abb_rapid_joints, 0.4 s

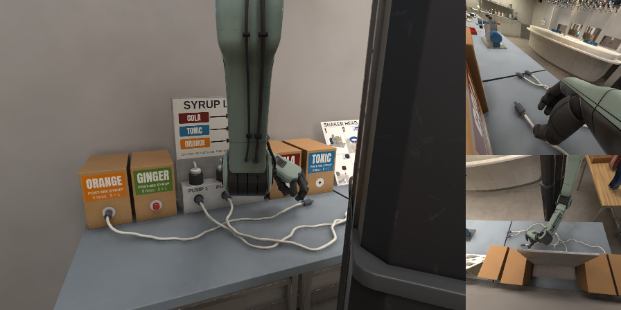R joints 70 16 82 -44 -103 123, 101 -525 69, -12 -33 -94, -97 25 3, 32, tips 19 31 148, 31 82 150, 8 82 150, -13 48 79. Torso joints 779. Base. Camera -39 344 438, 37 -89 -26, -92 -38 -1
MoveAbsJ [69.8,16.3,81.6,-43.6,-103.4,122.9], vmax, fine, tool0;
g_MoveTo 32.0;
Set_thumb [19.5,30.7,148.3];
Set_index [30.8,82.1,149.8];
Set_middle [7.9,81.5,150.2];
Set_ring [-13.5,48.1,79.3];
Set_torso [778.7];
Set_base [0.0,0.0,0.0];

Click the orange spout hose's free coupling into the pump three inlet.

MoveAbsJ [68.4,16.6,77.7,-45.0,-101.2,123.5], vmax, fine, tool0;
g_MoveTo 32.2;
Set_thumb [19.6,30.8,148.3];
Set_index [30.9,82.2,149.9];
Set_ring [-13.5,48.0,79.7];
Set_base [0.1,0.0,0.0];
